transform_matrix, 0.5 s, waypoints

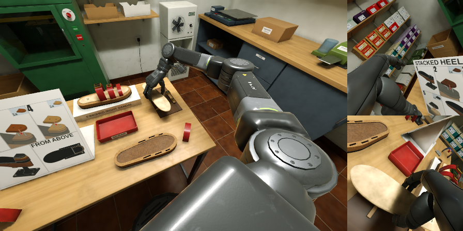R 536 -303 86, 0 4 -100, 1 100 4, 60, tips 15 9 124, 24 85 126, 6 84 125, -11 43 56, -22 42 51. L 496 326 343, 36 21 -91, -79 -45 -41, 96, tips 15 12 123, 24 -106 124, 7 -106 125, -10 -40 66, -22 -39 60. Base. Head -38 48. Camera 76 -49 551, 49 -41 -77, -61 -79 3
right matrix: -1.000 0.011 0.002 0.536 0.011 0.999 0.037 -0.303 -0.001 0.037 -0.999 0.086; gripper: 0.060; thumb: 0.015 0.009 0.124; index: 0.024 0.085 0.126; middle: 0.006 0.084 0.125; ring: -0.011 0.043 0.056; little: -0.022 0.042 0.051
left matrix: 0.495 -0.792 0.358 0.496 -0.869 -0.450 0.205 0.326 -0.001 -0.413 -0.911 0.343; gripper: 0.096; thumb: 0.015 0.012 0.123; index: 0.024 -0.106 0.124; middle: 0.007 -0.106 0.125; ring: -0.010 -0.040 0.066; little: -0.022 -0.039 0.060
base: 0.000 0.000 0.000
head: -0.661 0.846

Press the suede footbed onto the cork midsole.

right matrix: -0.848 -0.529 -0.024 0.451 -0.530 0.848 0.028 -0.226 0.006 0.037 -0.999 0.131; gripper: 0.045; thumb: 0.016 0.024 0.123; index: 0.023 0.077 0.125; middle: 0.006 0.076 0.124
left matrix: 0.495 -0.792 0.358 0.497 -0.869 -0.450 0.205 0.326 -0.001 -0.413 -0.911 0.343; thumb: 0.015 0.013 0.123; little: -0.021 -0.039 0.060
